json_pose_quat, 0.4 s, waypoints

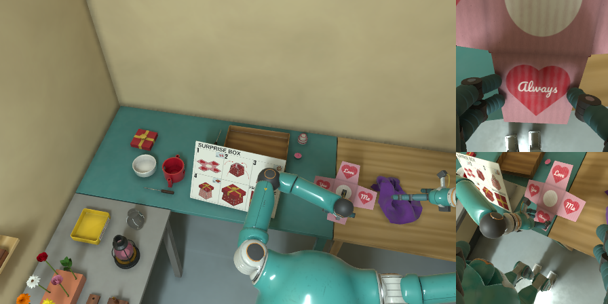R 345 -268 497, 39 56 -73, 48 -80 -36, 126, tips 0 -75 146, 12 74 147, -12 74 147. L 445 -87 151, 46 -6 -89, -15 -99 -1, 66, tips 0 45 145, 12 -39 147, -12 -36 147. Base. Camera -477 182 1647, 60 14 -79, 21 -98 -1
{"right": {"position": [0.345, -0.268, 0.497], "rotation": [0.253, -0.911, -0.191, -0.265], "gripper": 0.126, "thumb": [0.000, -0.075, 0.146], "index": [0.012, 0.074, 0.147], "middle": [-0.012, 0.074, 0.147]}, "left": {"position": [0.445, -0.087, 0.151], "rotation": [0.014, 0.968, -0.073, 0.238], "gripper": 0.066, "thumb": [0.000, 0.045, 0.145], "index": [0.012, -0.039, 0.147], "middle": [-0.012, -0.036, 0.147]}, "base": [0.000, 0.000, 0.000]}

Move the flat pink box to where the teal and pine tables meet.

{"left": {"position": [0.436, -0.099, 0.069], "rotation": [0.006, 0.989, -0.069, 0.128], "gripper": 0.051, "thumb": [0.000, 0.037, 0.145], "index": [0.012, -0.031, 0.146], "middle": [-0.012, -0.029, 0.146]}}
